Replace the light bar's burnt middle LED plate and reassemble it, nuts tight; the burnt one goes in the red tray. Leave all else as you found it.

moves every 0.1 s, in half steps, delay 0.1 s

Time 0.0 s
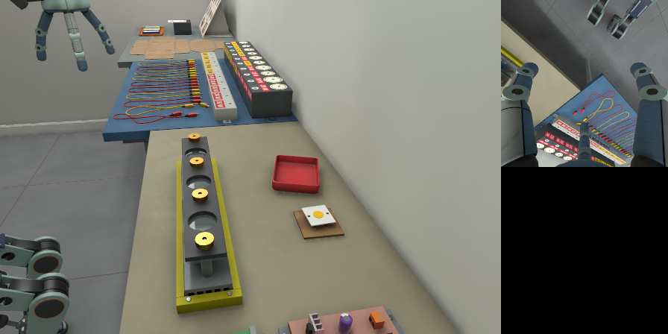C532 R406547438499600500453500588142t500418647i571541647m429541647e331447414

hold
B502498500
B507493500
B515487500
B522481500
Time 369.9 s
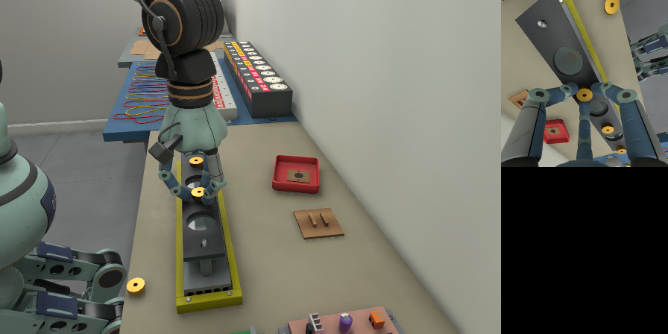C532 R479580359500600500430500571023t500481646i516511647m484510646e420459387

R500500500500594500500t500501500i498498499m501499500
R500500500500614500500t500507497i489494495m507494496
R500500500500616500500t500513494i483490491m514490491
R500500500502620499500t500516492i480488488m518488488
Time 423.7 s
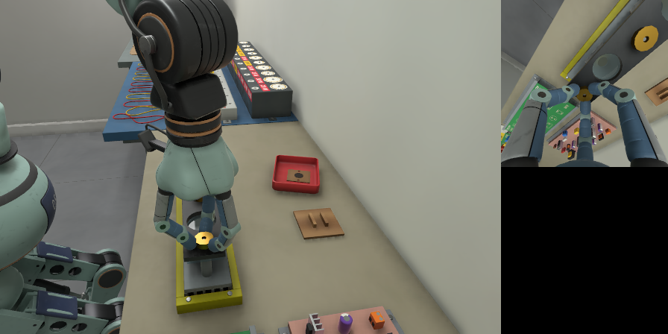C532 R484580333500600500599500516018t500483646i515506646m486510646e427466375

R500498500501618497500
R500498500502620499500t500519490i473490483m522483484
R500498500502620499500
R500498500500616500500
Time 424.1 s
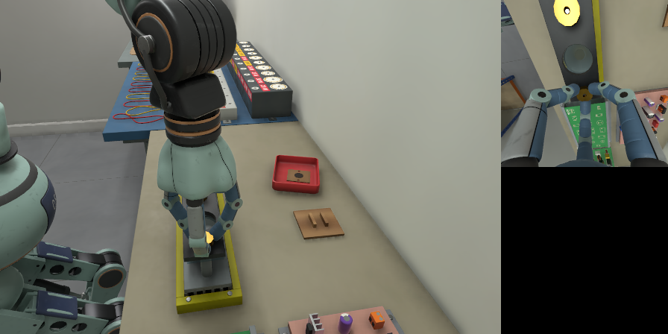C532 R484580333500600500581500442018t500483646i515507646m486510646e427466375

R499498498500618500500
R499498498502618499500
R498498501501620497500
R498498501500618500500i473490483m523483483
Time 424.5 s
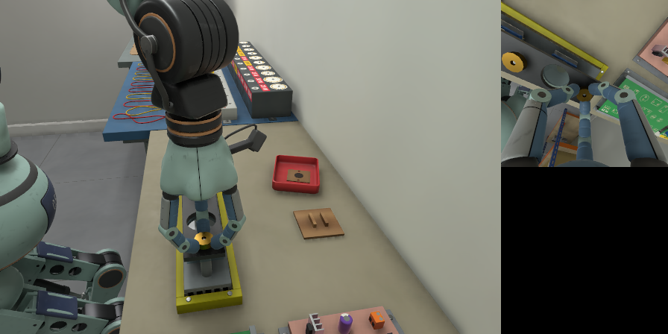C532 R484580333500600500496500400018t500483646i515507646m486509646e427466375

R500498500500620500500
R500498500500618500500
R498498501499618498500
R498498501500618500500
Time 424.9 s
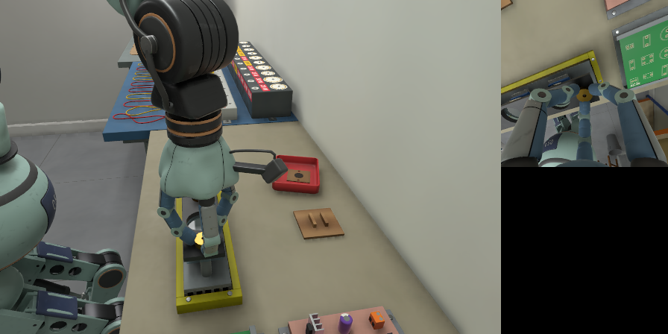C532 R484580333500600500419500441018t500483646i514507646m485509646e427466375

R498498501502618499500t500514492i480492488m518486488
R498498501502616499500t500505498i492497497m506495497
R501498502500610500500t500499500i501501500m499500500
R501498502500568500500t500497500i502502500m497501500
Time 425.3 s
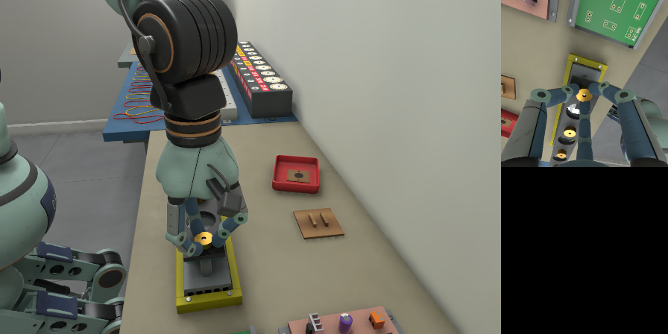C532 R484580333500600500403500525019t500482646i516506646m486510646e427466375

R501498502500524500500t500495500i503504500m495501500
hold
R500500500t500498500i501503499
Ri502502500
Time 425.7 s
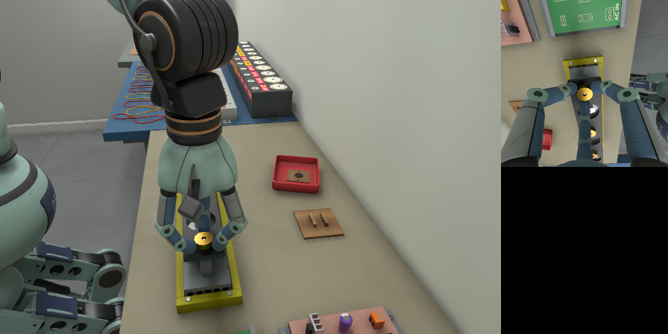C532 R484580333500600500410500544028t500477646i519509647m481512646e427466375

Rt500499500i502502500m498500500
R500500500500494500500
R500500500500458500500
R500500500500418500500t500499500i500501500
